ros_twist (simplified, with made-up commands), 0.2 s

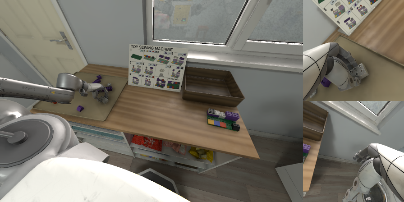R 463 -470 248, 0 0 -100, 97 -26 0, 104, tips 9 -10 133, 25 112 135, 7 113 135, -11 113 131. L 425 533 26, 0 0 -100, -99 13 0, 25, tips 15 -29 134, 26 -70 135, 8 -71 135, -11 -43 66. Base. Head 24 48. Camera 123 34 534, 61 27 -74, 41 -91 0

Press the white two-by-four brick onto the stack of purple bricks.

right_twist: {linear: {x: 0.004, y: -0.025, z: -0.013}, angular: {x: 0.01, y: 0.00, z: 0.00}}
right_gripper: {position: 0.104}
right_thumb: {thumb_x: 0.000, thumb_y: 0.000, thumb_z: 0.000}
right_index: {index_x: 0.000, index_y: 0.000, index_z: 0.000}
right_middle: {middle_x: 0.000, middle_y: 0.000, middle_z: 0.000}
right_ring: {ring_x: 0.000, ring_y: 0.000, ring_z: 0.000}
left_twist: {linear: {x: 0.003, y: -0.020, z: 0.012}, angular: {x: 0.01, y: 0.00, z: 0.00}}
left_gripper: {position: 0.011}
left_thumb: {thumb_x: -0.001, thumb_y: -0.005, thumb_z: -0.003}
left_index: {index_x: 0.000, index_y: 0.000, index_z: 0.000}
left_middle: {middle_x: 0.000, middle_y: 0.000, middle_z: 0.000}
left_ring: {ring_x: 0.000, ring_y: -0.005, ring_z: -0.014}
cmd_vel: {linear: {x: 0.019, y: -0.068}, angular: {z: 0.00}}
head: {pan: 0.00, tilt: 0.00}
